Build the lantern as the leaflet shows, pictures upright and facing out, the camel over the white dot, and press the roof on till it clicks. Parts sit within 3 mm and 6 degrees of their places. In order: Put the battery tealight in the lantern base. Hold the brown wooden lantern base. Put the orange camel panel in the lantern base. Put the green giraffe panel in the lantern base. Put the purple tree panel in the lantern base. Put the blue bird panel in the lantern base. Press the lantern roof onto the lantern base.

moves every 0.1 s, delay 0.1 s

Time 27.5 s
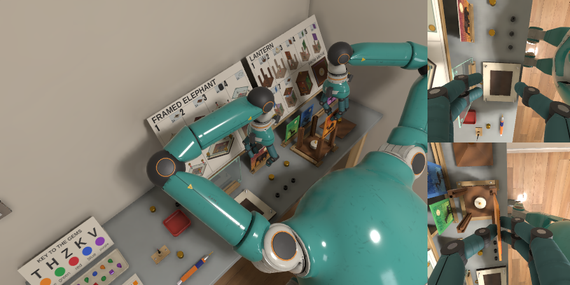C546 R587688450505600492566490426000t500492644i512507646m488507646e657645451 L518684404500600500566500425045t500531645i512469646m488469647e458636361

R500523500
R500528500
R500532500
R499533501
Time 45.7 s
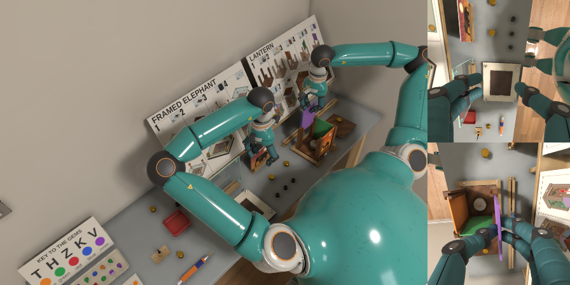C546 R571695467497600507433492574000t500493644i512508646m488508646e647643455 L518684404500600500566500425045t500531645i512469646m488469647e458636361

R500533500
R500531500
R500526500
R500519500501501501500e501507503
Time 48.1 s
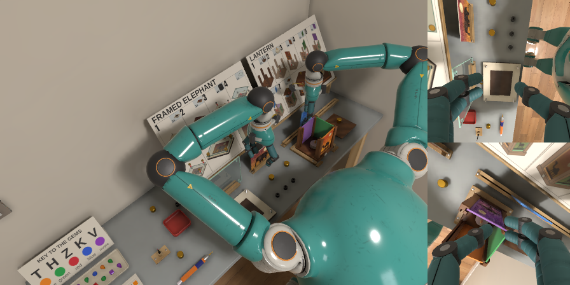C546 R573702472503600504529495596016t500483645i512516646m488516646e645644456 L518684404500600500566500425045t500531645i512469646m488469647e458635361

R504499514499540501500
R504499514499539501500 L500500500
R504500515499539500500
R504500515500539500500e499502501
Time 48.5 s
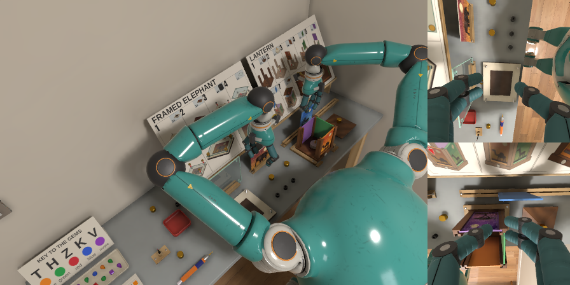C546 R574701479503600500582497557016t500483645i512516646m488516646e644643456 L518684404500600500566500425045t500531645i512469646m488469647e458635361

R504500515500539501500e501503501
R505501515500539501500e501502501
R504500514500540501500
R504501514500540501500
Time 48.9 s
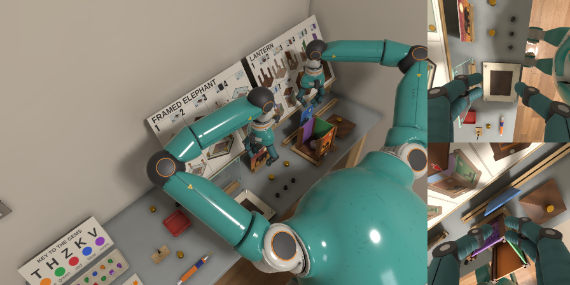C546 R576701485502600499600498510016t500483645i512516646m488516646e644643456 L518684404500600500566500425045t500531645i512469646m488469647e458636361

R503503512500539501500
R502506510500539500500
R501507507501537500500
R501508504501534500500
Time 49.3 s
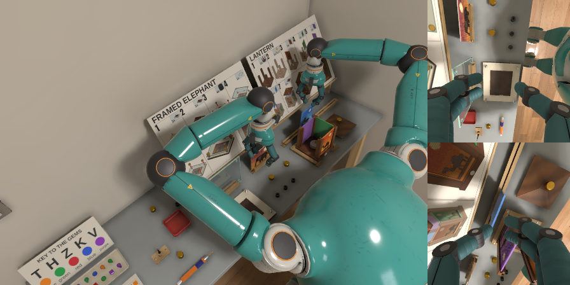C546 R577703489500600499588499453016t500483645i512516646m488516646e644643456 L518684404500600500566500425045t500531645i512469646m488469647e458636361

R501508502501527500500e503504501
R500506501500517500500
R500503500500509501500
hold
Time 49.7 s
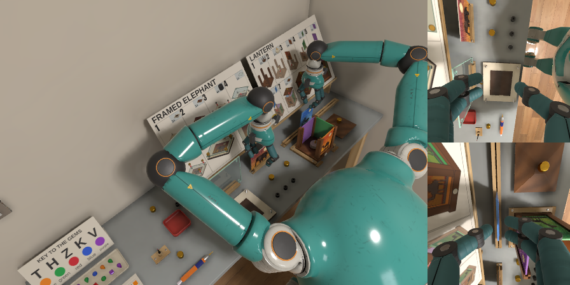C546 R577706490500600500567500426016t500483645i512516646m488516646e644644457 L518684404500600500566500425045t500531645i512469646m488469647e458636361

hold
hold
R500506501
R500512501
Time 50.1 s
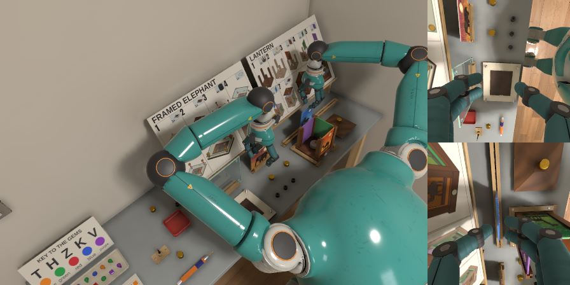C546 R577707490499600500566501425016t500483645i512516646m488516646e645644457 L518684404500600500566500425045t500531645i512469646m488469647e458636361

R500518500
R499520500t500503500i500497500m500497500
R499519500i500496500m500496500
R500515500
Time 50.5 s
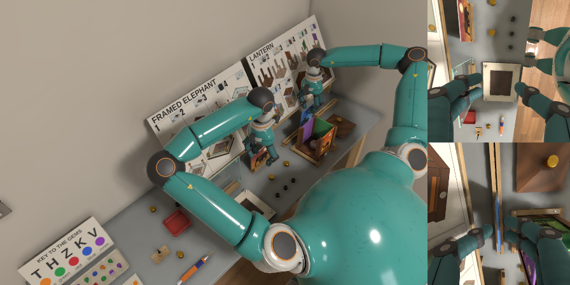C546 R577714490499600500566500425014t500484645i512515646m488515646e644645457 L518684404500600500566500425045t500531645i512469646m488469647e458636361

R500508500t500503500i500496500m500496500
Rt500503500i500496500m500496500
Rt500503500i500496500m500496500
Rt500503500i500496500m500496500
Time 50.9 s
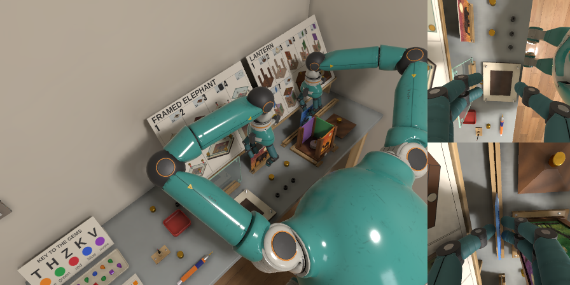C546 R577717490499600500566501425006t500487645i512510646m488510646e644646458 L518684404500600500566500425045t500531645i512469646m488469647e458636361

Rt500503500i500496500m500496500
R500495500t500503500i500496500m500495500
R500489500t500502499i500498499m500498499
R500480500t500515492i500489494m500489494
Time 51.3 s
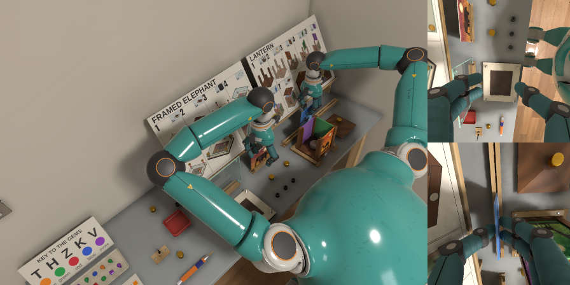C546 R577715490499600500566501425002t500489645i512508647m488507647e644645458 L518684404500600500566500425045t500531645i512469646m488469647e458636361

R501470500t500526484i500480489m500480489
R501458500t500530480i500476486m500476486
R500449500t500529481i500477487
R499451497499511499500t500528482
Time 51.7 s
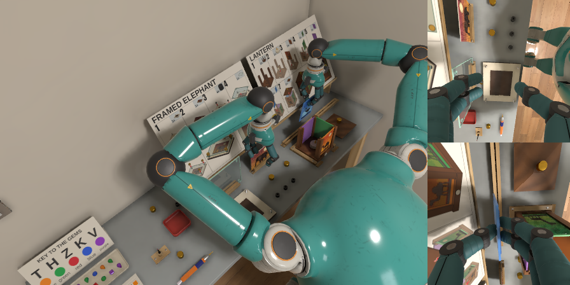C546 R577698491499600500566501425000t500492643i512506646m488506646e644641455 L518684404500600500566500425045t500531645i512469646m488469647e458636361

R499459493499525498500e494490496
R498471486499533498500
R496481479498535499500
R494489471498536500500
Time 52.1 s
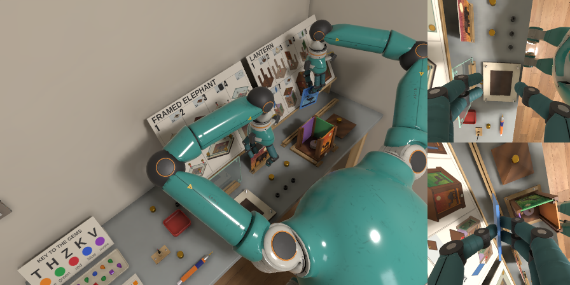C546 R577685486500600499535499406000t500492643i512506646m488506646e643638454 L518684404500600500566500425045t500531645i512469646m488469647e458635361

R493495464498537500500
R492499461498537499500
R492500460498537499500
R492500460498537500500e505497495
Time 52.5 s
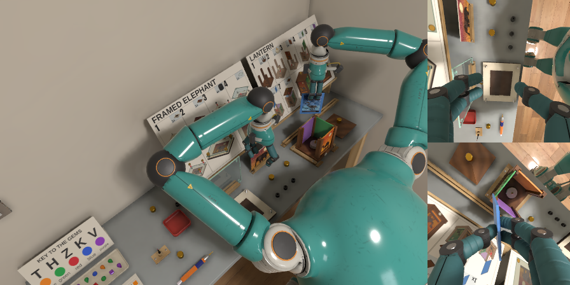C546 R573683468499600497474497403000t500492643i512506646m488506646e645635450 L518684404500600500566500425045t500531645i512469646m488469647e458636361

R493500461498536501500
R493500466498532501500
R494500472498527500500
R496503482499519500500
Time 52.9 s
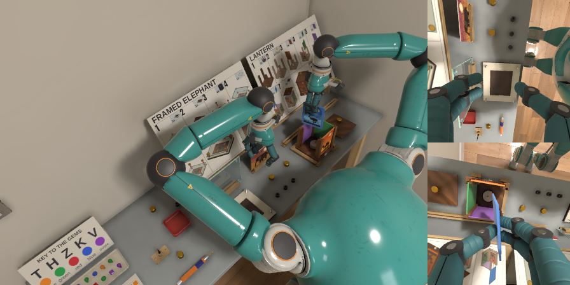C546 R571683455497600497437495423000t500492643i512506646m488506646e647633448 L518684404500600500566500425045t500531645i512469646m488469647e458636361

R499505491499512500500
R500504497499506501500
hold
hold
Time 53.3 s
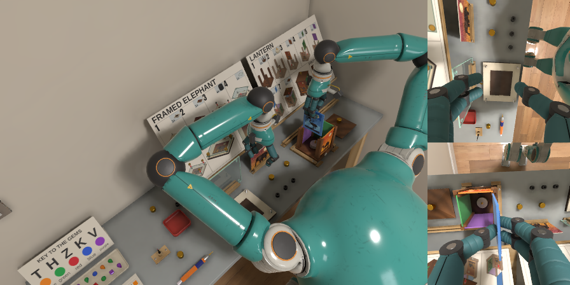C546 R570684451496600496425494434000t500492643i512506646m488506646e647633447 L518684404500600500566500425045t500531645i512469646m488469647e458636361

R500501500499500502500
R500502500498500505500
R501503500
R501503500
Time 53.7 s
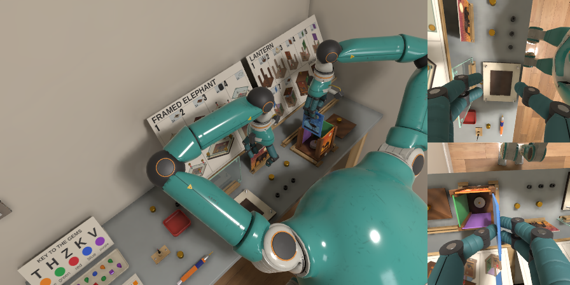C546 R570685451491599494426489434000t500492643i512506646m488506646e650635448 L518684404500600500566500425045t500531645i512469646m488469647e458636361

R500504500
R499505501
R500505501
R500505500
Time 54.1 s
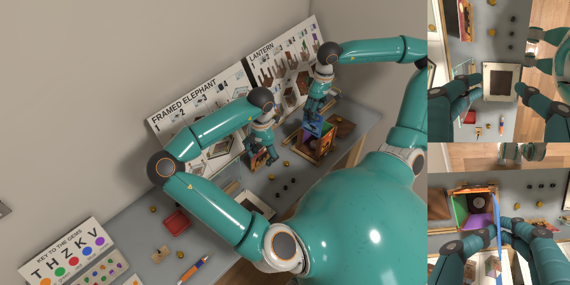C546 R570687451491599494426490434000t500492643i512506646m488506646e650635448 L518684404500600500566500425045t500531645i512469646m488469647e458636361

hold
hold
hold
R500507500
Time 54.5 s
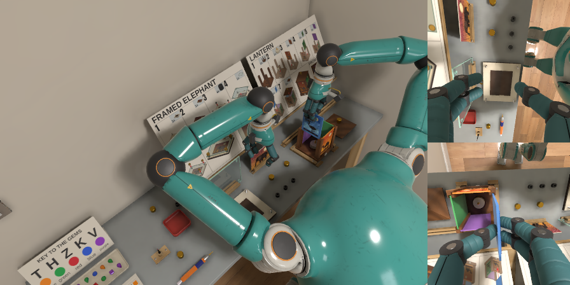C546 R570688451491599494426490434000t500492643i512506646m488506646e650635448 L518684404500600500566500425045t500531645i512469646m488469647e458636361

R500515500
R500523500t500527483i500476486m500476486
R500528501
R500532501e501510507
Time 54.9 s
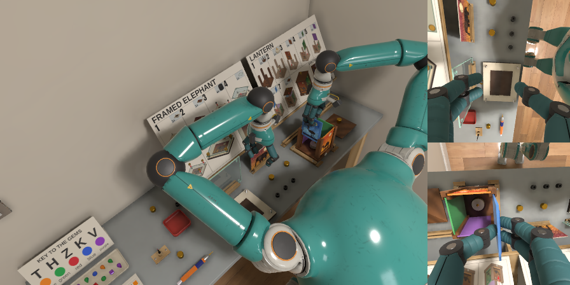C546 R570695451491599494426490434000t500492643i512506646m488506646e650636449 L518684404500600500566500425045t500531645i512469646m488469647e458636361

R500534500
R500531500
R500525501
R500518501
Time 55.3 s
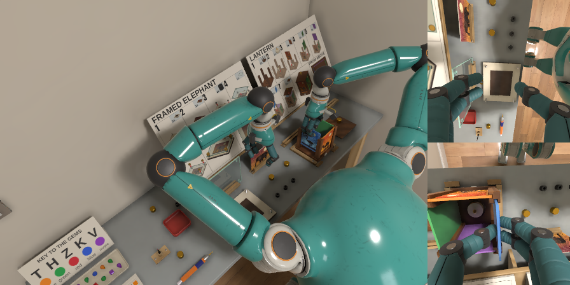C546 R570709451491599494426490434000t500492643i512506645m488506646e650640452 L518684404500600500566500425045t500531645i512469646m488469647e458636361

R500513501t500521488i500482490m500481490
R500508501t500507497i500493497m500493497
R500505501t500499500i500501500m500501500
Rt500498500i500502500m500502500
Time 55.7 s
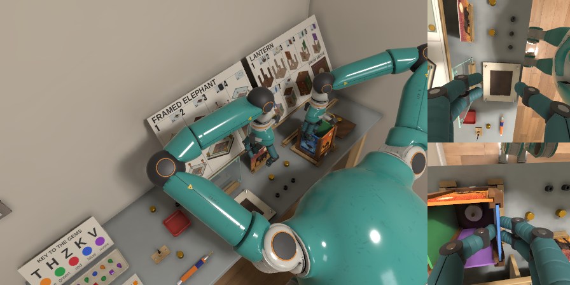C546 R570714451491599494426490434000t500490644i512507646m488507646e649640452 L518684404500600500566500425045t500531645i512469646m488469647e458636361

Rt500497500i500503500m500503500
Rt500497500i500503500m500503500
hold
R500499500t500499500i500503500m500503500
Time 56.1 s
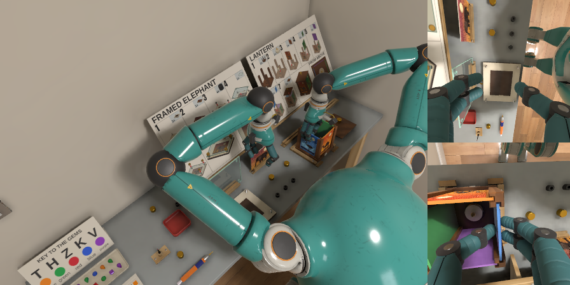C546 R570714451491599494426490434006t500487644i512510646m488510646e649640452 L518684404500600500566500425045t500531645i512469646m488469647e458636361

R500494499t500499501i500503500m500504500
R500488499t500495501i500506500m500506500
R500478500t500490501i500511500m500511500
R502469501i500509501
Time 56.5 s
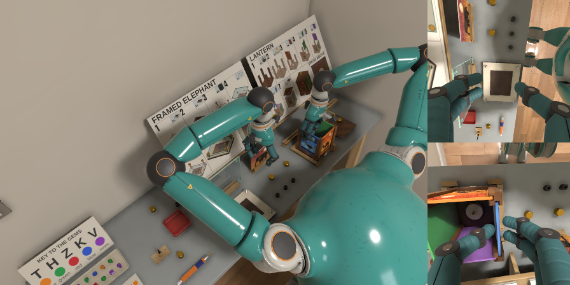C546 R570709451491599494426490434016t500483645i512516646m488516646e650640452 L518684404500600500566500425045t500531645i512469646m488469647e458636361

R508461507501500499500t500493501i500507501
R518460515501500498500
R531474526501500498500
R542490535501499498500
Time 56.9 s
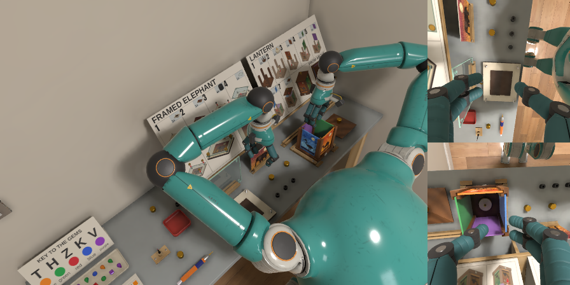C546 R576695456492600496426491434029t500476646i512523647m488523646e653640450 L518684404500600500566500425045t500531645i512469646m488469647e458636361

R547499539501499498500
R548501540501500498500
R547507540502500497500
R545514539502499497500
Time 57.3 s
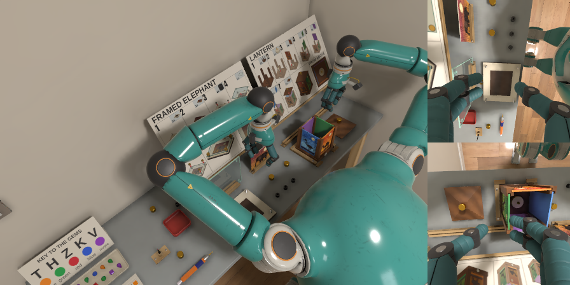C546 R595694473494600496426493433030t500476646i512523647m488523646e665654450 L518684404500600500566500425045t500531645i512469646m488469647e458636361

R538527533502499497500e515525496
R530540526502500497500
R519543516502500497500
R509538508
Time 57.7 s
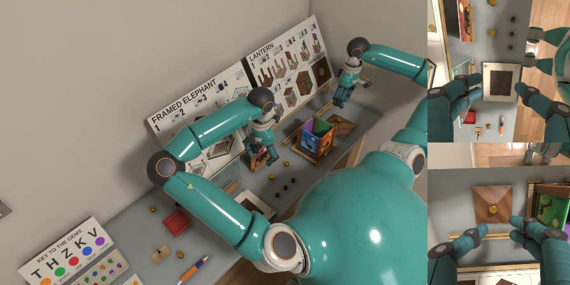C546 R610709487498600499427497432030t500476646i512523647m488523646e673668448 L518684404500600500566500425045t500531645i512469646m488469647e458635361

R503528503501500498500
R500517501501500499500
R500508500
hold
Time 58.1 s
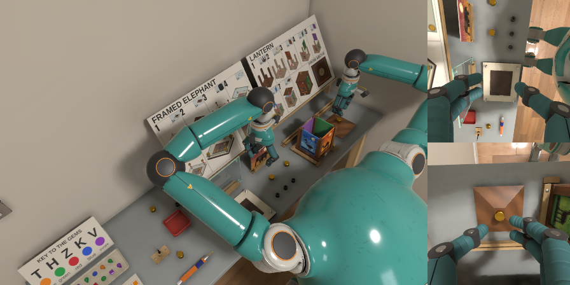C546 R611717488499600500427499432030t500476646i512523647m488523646e674669448 L518684404500600500566500425045t500531645i512469646m488469647e458635361

R500500500
hold
R500500500
R500504500
R500508500
R500515500
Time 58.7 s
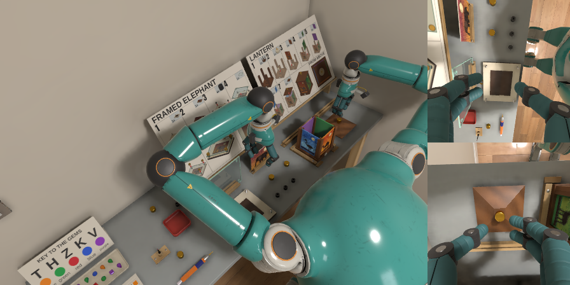C546 R611718488499600500427499432030t500476646i512523647m488523646e674670448 L518684404500600500566500425045t500531645i512469646m488469647e458635361

R500520500
R500522500
R499520500t500505500i500495500m500497501
R500515500t500506500m500490501
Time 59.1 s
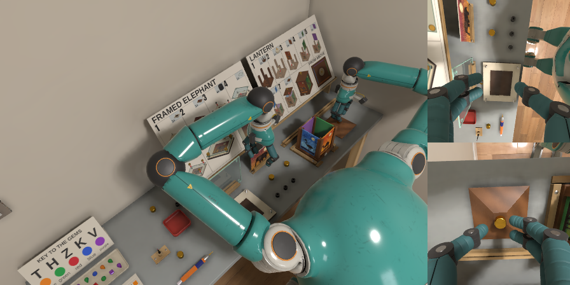C546 R611727487499600500427499432030t500476646i512523647m488523646e675671448 L518684404500600500566500425045t500531645i512469646m488469647e458635361

R500510500i500494500
R500505500t500506500i500494500m500494500
Rt500502499i500498499m500498499
Rt500507497i500495498m500495497
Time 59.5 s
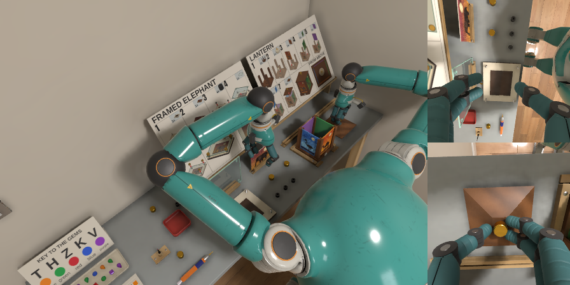C546 R611731487499600500427499432016t500483646i512516647m488515647e675671448 L518684404500600500566500425045t500531645i512469646m488469647e458635361

Rt500512495i500491496m500490496
Rt500508497i500494498m500493498
R500495500t500510496i500492497m500492497
R500488500t500511496i500492497m500492497
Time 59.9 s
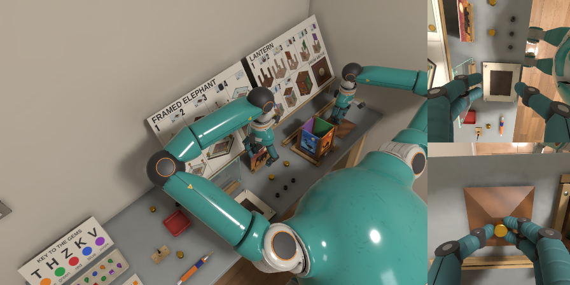C546 R611731487499600500427499432010t500486644i512514646m488513646e675671447 L518684404500600500566500425045t500531645i512469646m488469647e458635361

R500478500i500491497m500491497
R500468500
R500456500t500511495i500490497m500490496
R500447499t500513495m500489496
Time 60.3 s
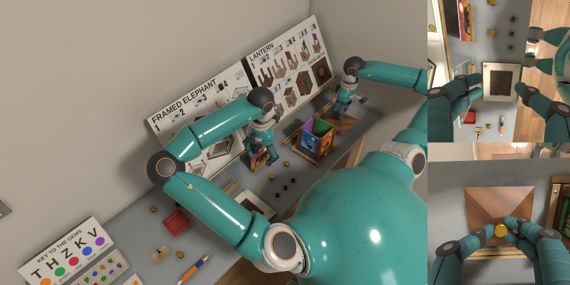C546 R611722488499600500427499432010t500487644i512514646m488513646e675671448 L518684404500600500566500425045t500531645i512469646m488469647e458635361

R499441498499500501500t500512495
R496440495t500511495m500490496
R484446486499500501500t500510496i500492497m500492497
R471457476t500509496
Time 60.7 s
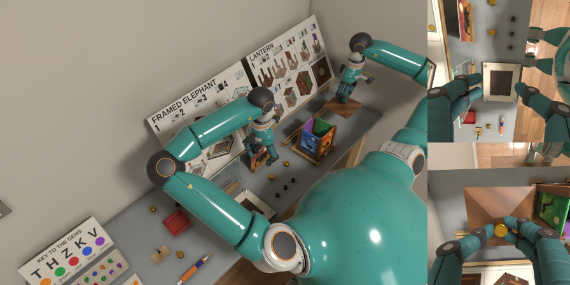C546 R611698487498600499427498432009t500487645i512514646m488512646e671664449 L518684404500600500566500425045t500531645i512469646m488469647e458635361

R461473467499500500500t500508497i500493498m500493498
R455489462498500501500t500507497i500494498m500494498
R453499461
R455505463e478475501
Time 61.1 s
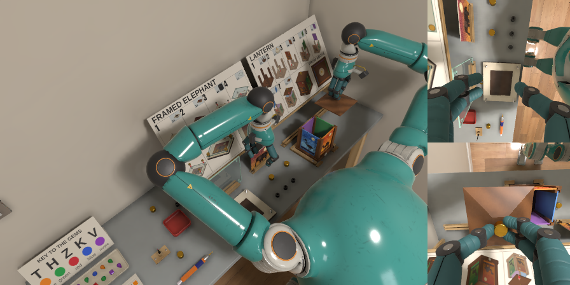C546 R593685471497600498426496432010t500486645i512514646m488513646e661647450 L518684404500600500566500425045t500531645i512469646m488469647e458635361

R466516471499500501500t500506498i500495498m500494498e484486502
R478526481498500502500m500495498e492495502
R489524492
R496516498
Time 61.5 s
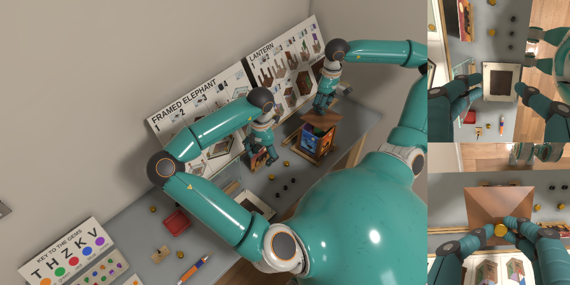C546 R581691460496600497427495432010t500486645i512514646m488513646e656643450 L518684404500600500566500425045t500531645i512469646m488469647e458636361

R499508499
R500503500t500505498i500496499m500496499
hold
hold
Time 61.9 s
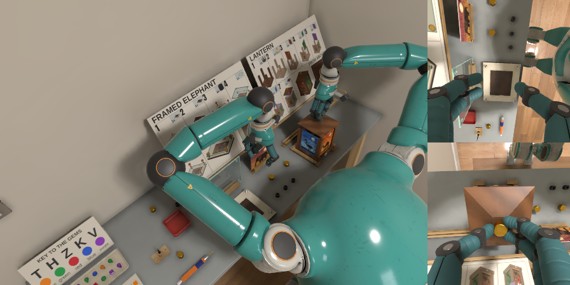C546 R580695460495600496426494432011t500486645i512514646m488513646e656643450 L518684404500600500566500425045t500531645i512469646m488469647e458636361

R500501500502499499500
R499502499503498498500t500504498
R499503499502498498500i500496498m500496498
R499503500
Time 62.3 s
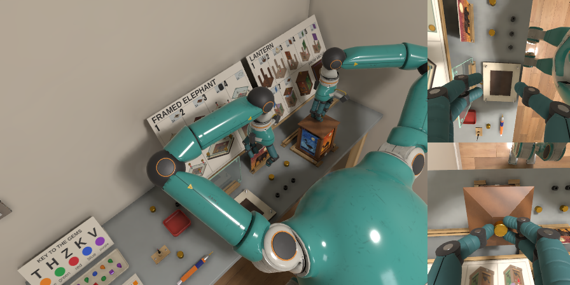C546 R580696459497600499428497431011t500486645i512514647m488513647e655642450 L518684404500600500566500425045t500531645i512469646m488469647e458636361

R500505501
R500506501t500507497i500495498m500495498
R500506500t500509497i500494498m500494498
R500505500t500510496i500493497m500493497
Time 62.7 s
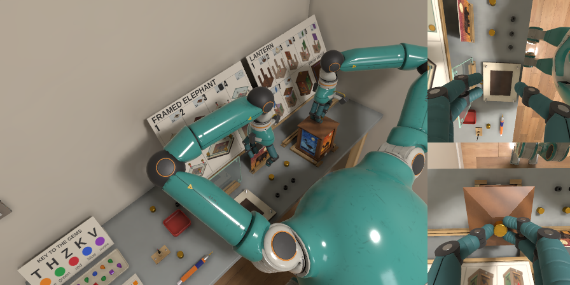C546 R579698460498600499428497431011t500485645i512514646m488512646e655643450 L518684404500600500566500425045t500531645i512469646m488469647e458636361

R500503500i500492497
hold
Ri500493498
R500500500
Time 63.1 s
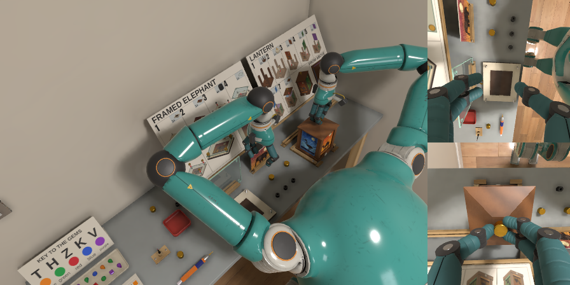C546 R579700460498600499428497431010t500486645i512514646m488512646e655643451 L518684404500600500566500425045t500531645i512469646m488469647e458636361

R500501500
R500503500
R500506500
R500509501t500508497m500494498
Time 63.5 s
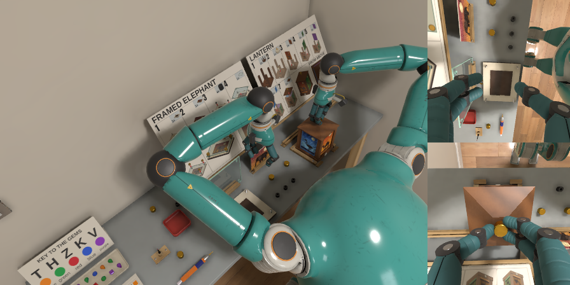C546 R579700459497600499428497431009t500487644i512514646m488512646e655643451 L518684404500600500566500425045t500531645i512469646m488469647e458636361

R500510501
R500511500t500509497i500492497m500493498
R501511500t500510496
R501512501t500512495i500492497m500492497
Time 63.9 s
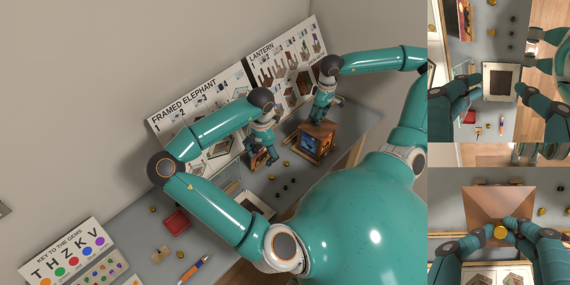C546 R579702459497600499428497431009t500486645i512513645m488511645e655643451 L518684404500600500566500425045t500531645i512469646m488469647e458636361

R501512501t500513495i500491498
Rt500514494i500490497m500491497
R501511501t500516493i500488497m500489496
R501507501t500517492
R501502501
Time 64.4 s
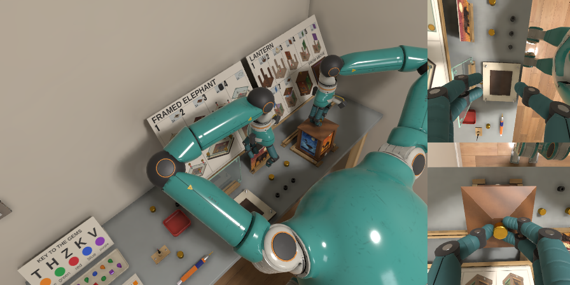C546 R579702459497600499428497431009t500486644i512513645m488510645e655643451 L518684404500600500566500425045t500531645i512469646m488469647e458636361

R501498501m500489496
R501496501
R500494500t500515493
R500494500t500514494i500489496m500490496
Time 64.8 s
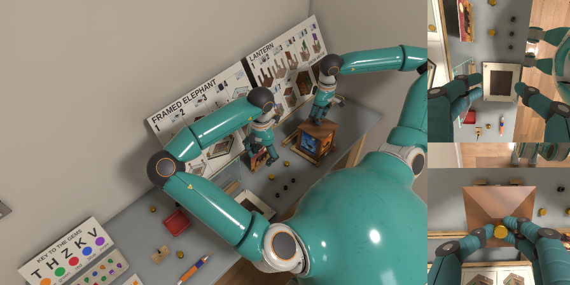C546 R580701460498600498428497431009t500486644i512514646m488511645e655643451 L518684404500600500566500425045t500531645i512469646m488469647e458636361

Rt500513495m500491496
R500497500t500512495i500490496
Rt500511496i500491497m500492497
Rt500510496i500492497m500493497
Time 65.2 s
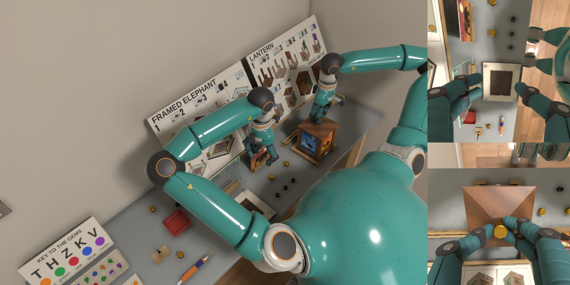C546 R580700460498600499428497431010t500486645i512514646m488511646e655643451 L518684404500600500566500425045t500531645i512469646m488469647e458636361

Rt500509497i500493498m500495498
R499501500t500508497i500494498
R500503500t500506498i500496499m500497499
R500503500t500502499i500498499m500499499
R500502500t500499500i500501500m500501500
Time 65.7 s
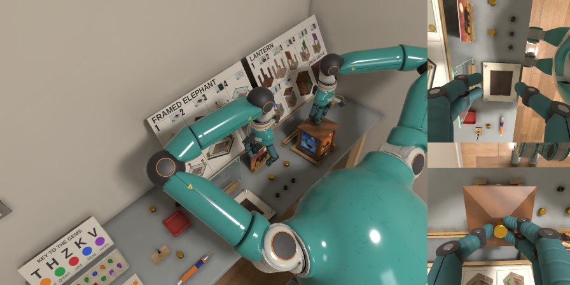C546 R579701460497600499428497431011t500486645i512514646m488512646e655643451 L518684404500600500566500425045t500531645i512469646m488469647e458636361

R500500500t500498500i500502500m500502500
R500498500t500497500i500503500m500503500
R500494500t500496500i500504500m500504500
R501488500t500493500i500508500m500509500
